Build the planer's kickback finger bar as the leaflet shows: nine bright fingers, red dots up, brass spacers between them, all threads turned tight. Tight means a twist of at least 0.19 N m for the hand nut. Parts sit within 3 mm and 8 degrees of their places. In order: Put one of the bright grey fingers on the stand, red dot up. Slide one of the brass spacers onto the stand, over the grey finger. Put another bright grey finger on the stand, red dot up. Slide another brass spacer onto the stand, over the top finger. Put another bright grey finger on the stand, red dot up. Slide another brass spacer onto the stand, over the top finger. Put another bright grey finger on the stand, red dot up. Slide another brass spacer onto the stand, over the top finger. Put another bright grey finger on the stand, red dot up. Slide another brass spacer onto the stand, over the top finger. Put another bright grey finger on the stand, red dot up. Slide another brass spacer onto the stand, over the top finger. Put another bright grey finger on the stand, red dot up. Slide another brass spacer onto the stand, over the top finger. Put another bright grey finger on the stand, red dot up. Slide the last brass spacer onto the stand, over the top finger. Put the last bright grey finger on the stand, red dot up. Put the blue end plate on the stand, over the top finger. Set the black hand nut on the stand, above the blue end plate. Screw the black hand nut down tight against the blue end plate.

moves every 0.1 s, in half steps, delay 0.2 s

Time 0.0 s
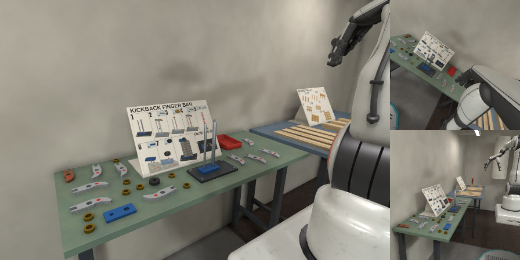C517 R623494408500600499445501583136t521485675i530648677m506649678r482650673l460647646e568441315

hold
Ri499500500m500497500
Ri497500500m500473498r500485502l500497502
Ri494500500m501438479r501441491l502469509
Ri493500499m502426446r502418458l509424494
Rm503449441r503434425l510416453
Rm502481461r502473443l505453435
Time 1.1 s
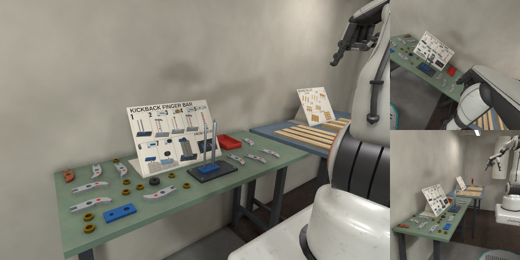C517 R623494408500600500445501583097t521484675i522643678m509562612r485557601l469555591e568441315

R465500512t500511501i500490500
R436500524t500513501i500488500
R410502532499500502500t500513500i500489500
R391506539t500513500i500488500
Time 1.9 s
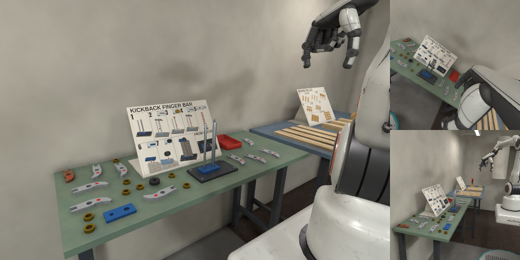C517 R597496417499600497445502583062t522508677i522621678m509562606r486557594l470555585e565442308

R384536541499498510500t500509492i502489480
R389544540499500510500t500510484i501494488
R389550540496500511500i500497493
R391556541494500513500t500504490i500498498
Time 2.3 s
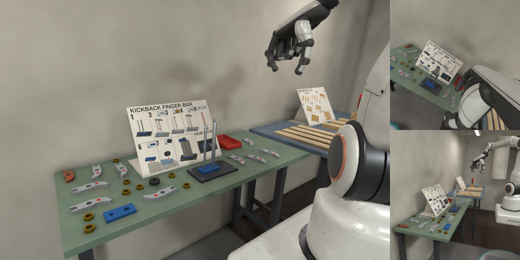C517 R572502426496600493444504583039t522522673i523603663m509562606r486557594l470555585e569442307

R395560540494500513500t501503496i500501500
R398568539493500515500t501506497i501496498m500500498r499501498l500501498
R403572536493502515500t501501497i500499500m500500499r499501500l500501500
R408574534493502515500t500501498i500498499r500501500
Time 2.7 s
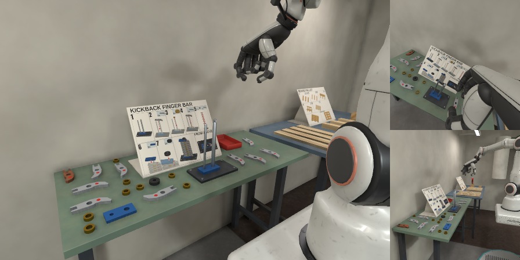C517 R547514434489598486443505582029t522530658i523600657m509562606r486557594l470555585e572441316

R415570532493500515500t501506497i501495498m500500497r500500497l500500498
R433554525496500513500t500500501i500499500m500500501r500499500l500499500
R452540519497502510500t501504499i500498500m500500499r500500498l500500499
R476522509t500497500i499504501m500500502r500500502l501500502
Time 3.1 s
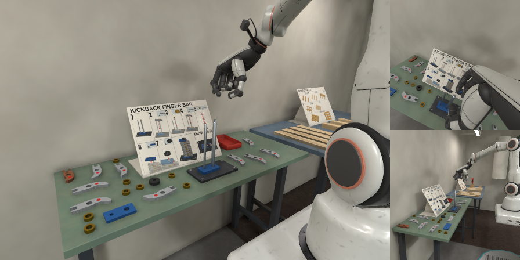C517 R527529441481596478442507582023t523535655i524597655m509562604r486557593l470556584e571442331

R491508503
hold
R503498499
hold
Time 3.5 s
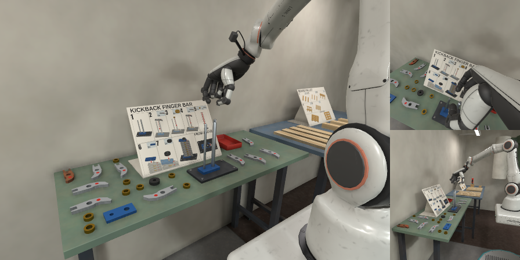C517 R520535444477594476443506582024t523534655i524599656m509562605r486557594l470556584e570443337

hold
hold
R503496499
hold
hold
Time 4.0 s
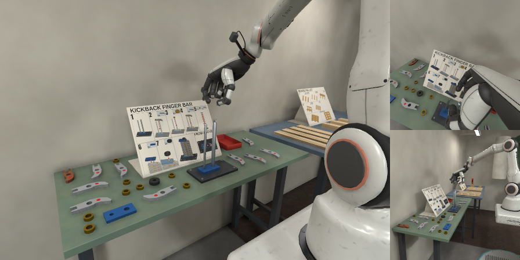C517 R520535444477595477443506582025t523533655i524599656m509562605r486557594l470556585e570443336

hold
B501500500
B510501500
B525502500
B540504500
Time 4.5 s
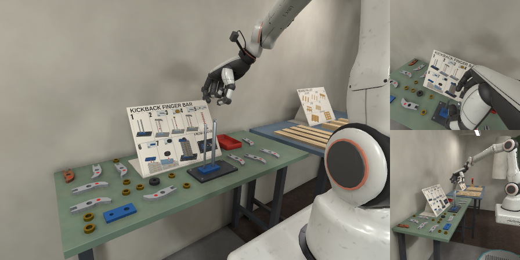C517 R520535444477595477443506582025t523533655i524599656m509562605r486557594l470556585e570443336

B549505500
B552505500
B549504501
B539503501
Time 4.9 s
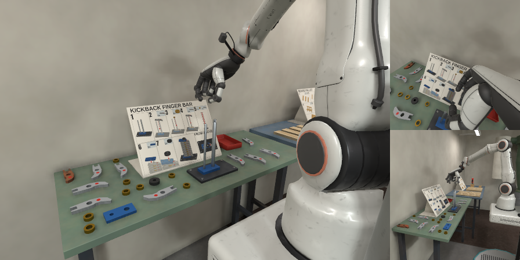C517 R510535456476595478443505582025t523533655i524599656m509562605r486557594l470556585e560443348

B523502500
hold
R504496493501500503500
hold
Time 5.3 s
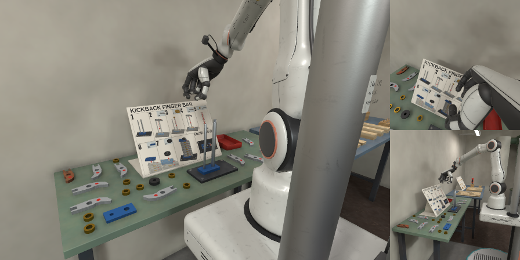C517 R499535470477594477443506582025t523533655i524599656m509562605r486557594l470556585e550443361

hold
hold
hold
hold
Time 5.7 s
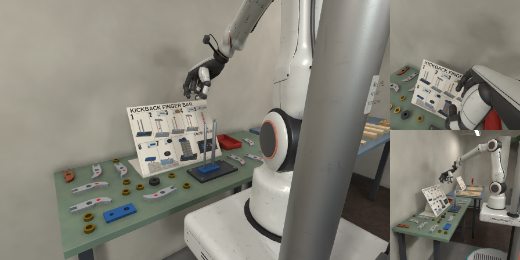C517 R500535469476594477443505582025t523533655i524599656m509562605r486557594l470556585e550443361

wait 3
Re501508498
R501498498e501514496
Re500518494
R501496498e500520494
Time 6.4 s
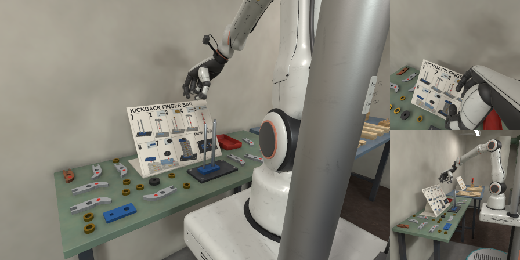C517 R500535469476594477443505582025t523533655i524599656m509562605r486557594l470556585e550444361

Re500524494
Re500526494
Re502528494
Re500530494
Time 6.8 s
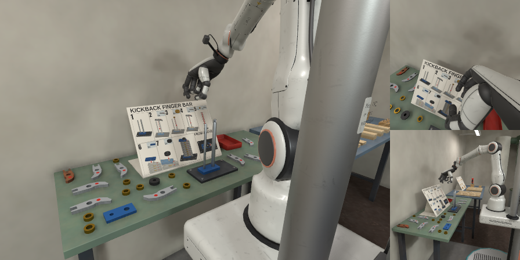C517 R500535469476594477443505582025t523533655i524599656m509562605r486557594l470556585e550448360

Re500534494
R501496498e500538494
Re502538494
Re501538496
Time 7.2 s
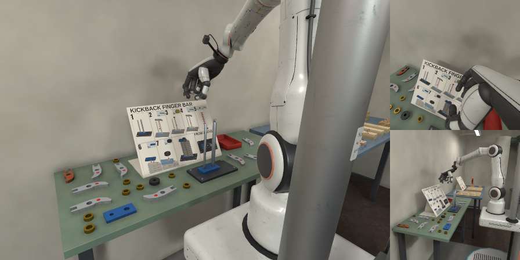C517 R500535469476594477443505582025t523533655i524599656m509562605r486557594l470556585e550455358

Re501540498
Re501542498
Re501542498
Re500542500
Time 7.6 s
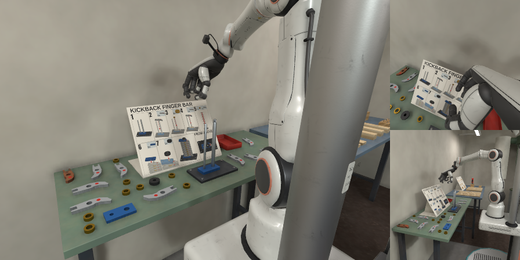C517 R500535469476594477443505582025t523533655i524599656m509562605r486557594l470556585e550463357

R501498498e500540500
Re500540500
Re499540502
Re499540504
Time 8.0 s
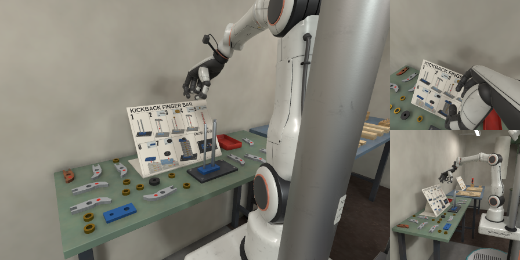C517 R500535469476594477443505582025t523533655i524599656m509562605r486557594l470556585e550472357

R501500498e499542504
Re499544504
Re500544506
Re499544508
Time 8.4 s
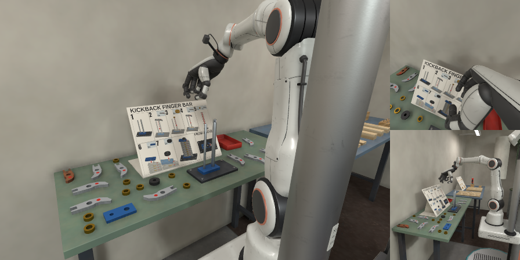C517 R500535469476594478443505582025t523533655i524599656m509562605r486557594l470556585e550481357

Re499542508
R501500498e499542508
Re499540508
Re499534508
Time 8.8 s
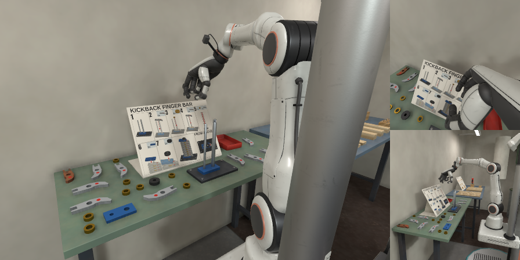C517 R500535469476594478443505582025t523533655i524599656m509562605r486557594l470556585e550490358

Re499526508
R501500498e500522506
Re500518506
hold
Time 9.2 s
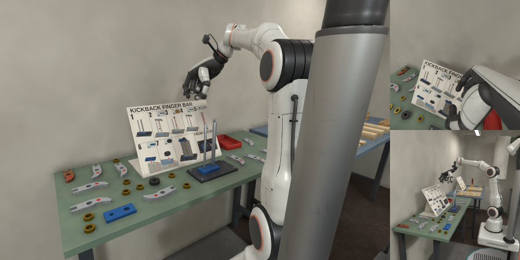C517 R500535469476594477443505582025t523533655i524599656m509562605r486557594l470556585e550498359

Re499512504
hold
hold
R501498498
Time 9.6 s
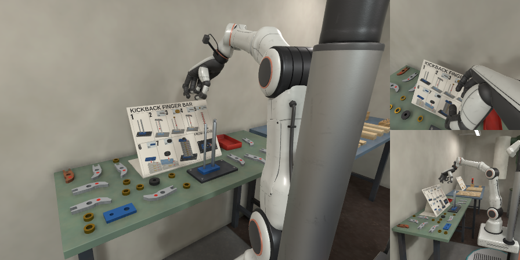C517 R500535469476594477443505582025t523533655i524599656m509562605r486557594l470556585e550501360

hold
hold
hold
R525502502500508500500
R551506504500520500500
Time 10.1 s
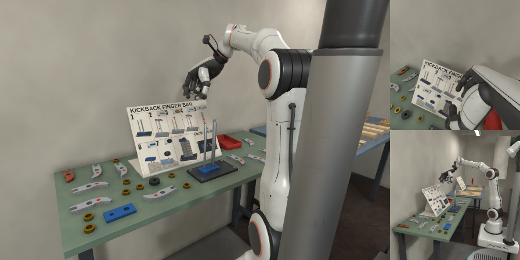C517 R500535469476594477443505582025t523533655i524599656m509562605r486557594l470556585e550502360

R580516506500532500500
R599528510500542500500
R610546512500548500500
R614558511501552498500
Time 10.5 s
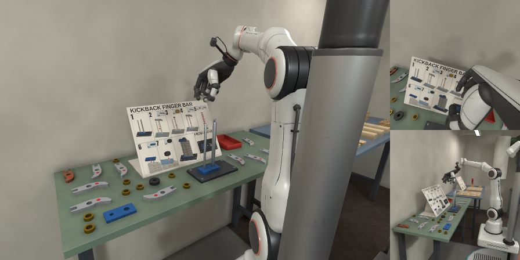C517 R512538471472594482458505591025t523533655i524599656m509562605r486557594l470556585e551501355

R610568510501552498500
R606574510501552498500
R601580511499552496500
R599584510499552496500
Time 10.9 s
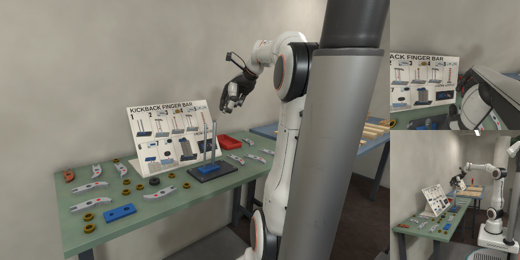C517 R536551474466594493495505600025t523533655i524599656m509562605r486557594l470556585e552500344

R598586510501550496500
R598588510501550496500
R593586511499550496500
R589590509499548496500
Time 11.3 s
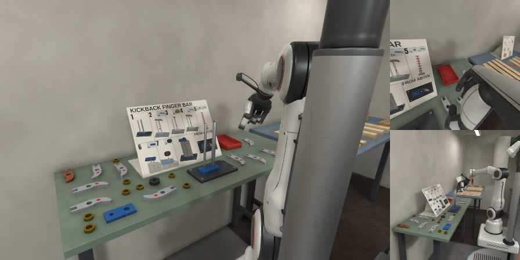C517 R557569477465594506532506594025t523533655i524599656m509562605r486557594l470556585e551500340

R568594509501536496500
R546596506502524494500
R524580503499514496500
R506552500501506496500
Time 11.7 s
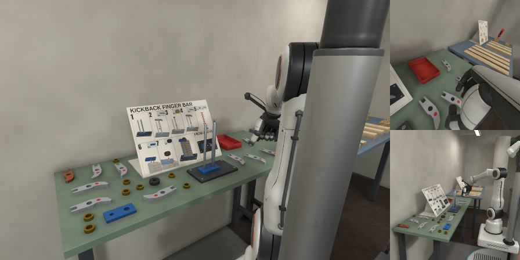C517 R574589480469594515559507580025t523533655i524599656m509562605r486557594l470556585e552500343

R501526498
R499508497
hold
hold
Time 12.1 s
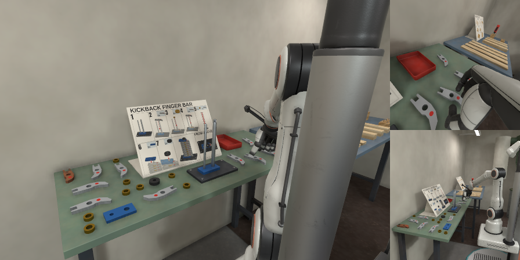C517 R576598480471594517562505578025t523533655i524599656m509562605r486557594l470556585e553500347

R500500500
hold
R500500500
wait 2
R502518521
R506536542
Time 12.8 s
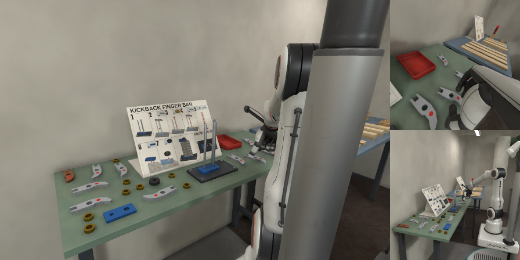C517 R576599480471594517562505578025t523533655i524599656m509562605r486557594l470556585e553500347

R505550537
R502552520500500500500
R501542509
R501528503
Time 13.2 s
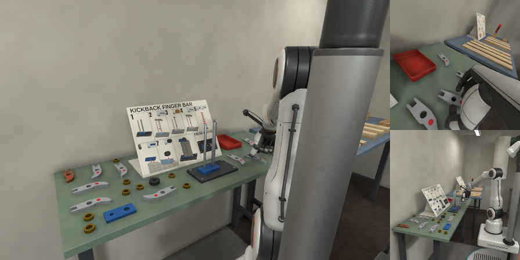C517 R577605486471594516562506578026t523533655i524599656m509562605r486557594l470556585e555501356

R501514498i500500501
hold
Ri499502502
Rt500501500i499503503
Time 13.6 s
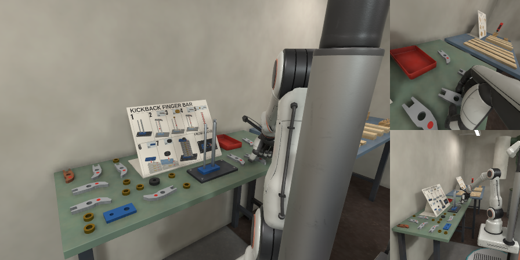C517 R577611488472594517562505578025t524533654i524598654m509562605r486557594l470556585e556501360

hold
R499508496i499504504
R499506497
hold
Ri499505503
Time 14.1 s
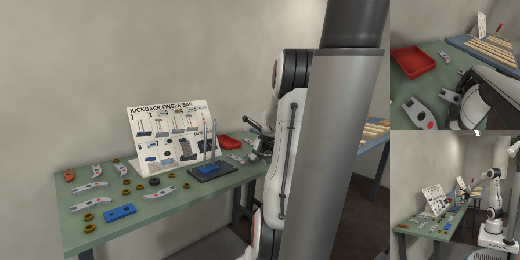C517 R577611488472594517562504578024t524534654i524597655m509562605r486557594l470556585e556501359

Ri498506503
hold
Rt500504500i499500502
Rt500506500i500496501
hold
Rt500499500i501495500
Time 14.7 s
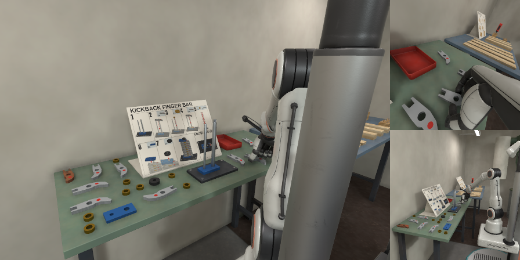C517 R577610488472594517562504578022t524536654i524597656m509562605r486557594l470556585e556501359

R497508495i501496501
Ri500496501
Rt500503499i499499500r500500499
Rt501511497i501493497m500500497r500501496l500500497
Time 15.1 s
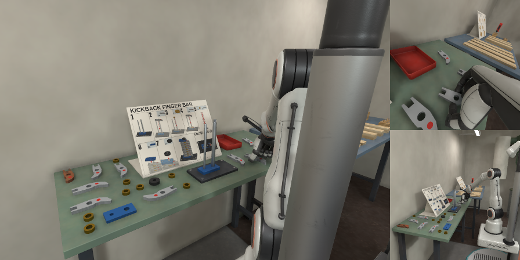C517 R577611488472594517562504578018t524537654i525591656m509562605r486557594l470556585e556501359

Rt501517494i502487494m500500495r500500496l500500496
Rt502517494i503485494r500500496l501500496
R499504497t502517494i503483493m500500495r500500496l501501496
R499492497m500500496r500500496
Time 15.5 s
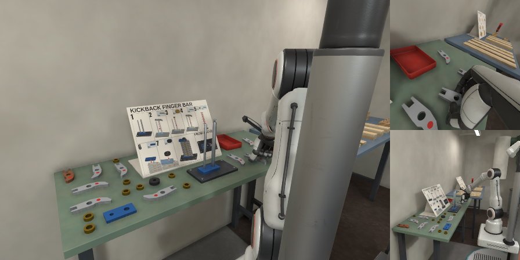C517 R577611488472594517562505578014t524540653i525590655m509562601r486557590l470556581e556501359

R497476497m500500496r500501496l501501497
R496452499500498500500t501515495i503484493m500500496r500501496l500501497
R495430496500494500500t501516494i503484492m500500496r500501496l500501497
R481404488500484500500t501517494i503483492m500500496r499501496l500501497
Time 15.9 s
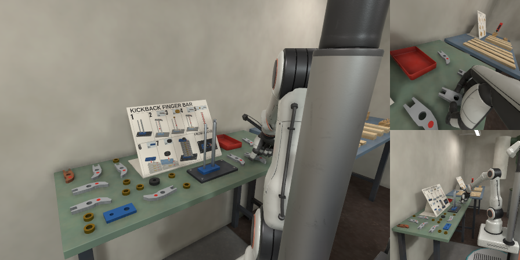C517 R577608487471594516562505578014t525541654i525590656m509562596r486558585l470557577e556501358

R464390480500474500500t501518493i502481491m500501496l500501497
R448380473500462500500r499502498
R437384467497452501500m500502498
R432384464497448501500
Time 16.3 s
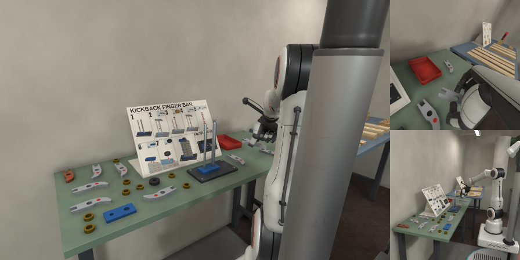C517 R571587484470595513551504586014t524541654i524590657m509562590r486558581l469559573e553500349

R430386463499448502500t502518493r500502499
R428386463499446504500
R422388461499442504500
R415398458497440503500
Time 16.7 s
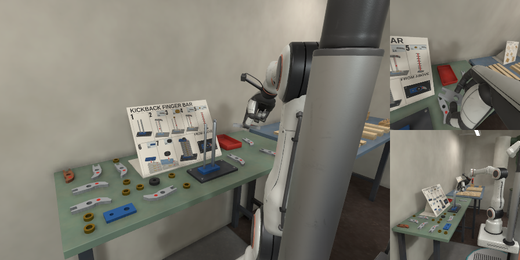C517 R557563476469595501516504599015t524541654i525590657m509564589r486561580l469559572e551500342

R408412454497436503500
R401438450497434503500
R401468448497436503500
R422498461497452503500
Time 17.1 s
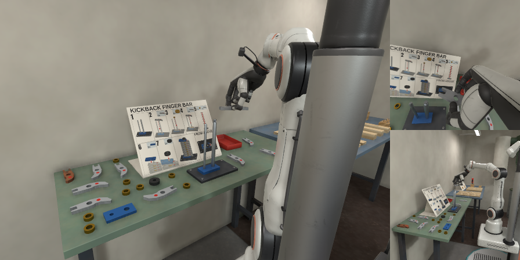C517 R538543466472595487471505596015t524541654i525590657m509564589r486561580l469559572e552500343

R450514474499470504500
R475514486497484503500
R493504496
hold
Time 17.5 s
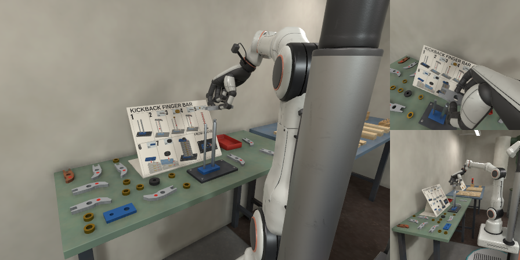C517 R524543458477595478443505582015t525541654i525590657m509564589r486561580l469559572e552500346

hold
hold
hold
hold
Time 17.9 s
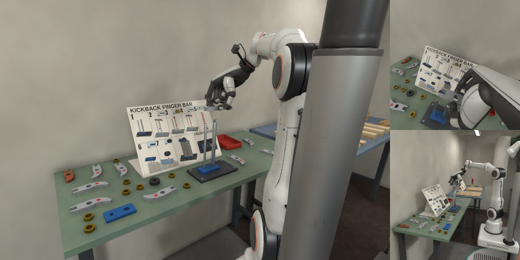C517 R524543458476594477443506582015t525541654i525590657m509564589r486561580l469559572e552500347

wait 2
R498514487502500501500t501518494i504480490
R495528477
R493536481502500501500
R496534492
R499532497
